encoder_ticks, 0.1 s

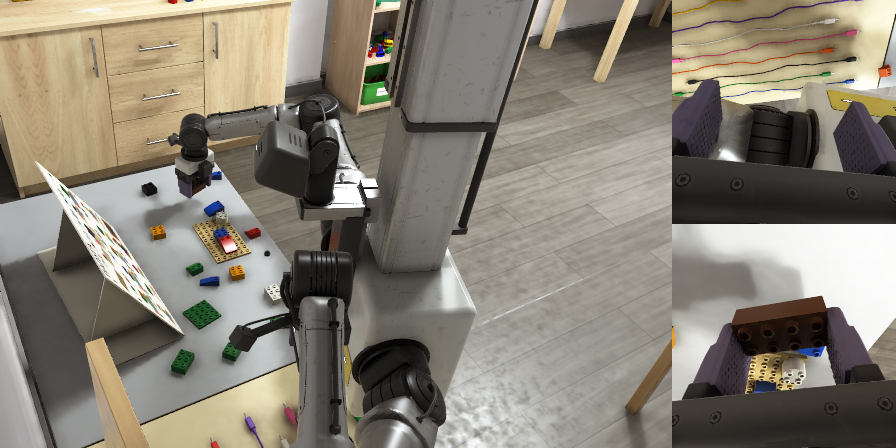R joints 83 97 -96 91 90 -77 40, 339 -673 69, 0 0 -100, -72 -69 0, 62. L joints 128 54 -63 136 149 -108 98, 199 222 427, 1 1 -100, 1 -100 -1, 94. Torso joints 199. Base. Camera 354 781 1182, -22 -74 -64, -98 19 11
2989,3149,956,3085,3076,1176,2508,62,3500,2664,1331,3593,3747,817,3164,94,199,0,0,2048

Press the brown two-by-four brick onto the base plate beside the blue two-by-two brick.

3028,3189,932,3225,3048,1154,2712,52,3501,2665,1328,3595,3747,819,3163,94,200,0,0,2048
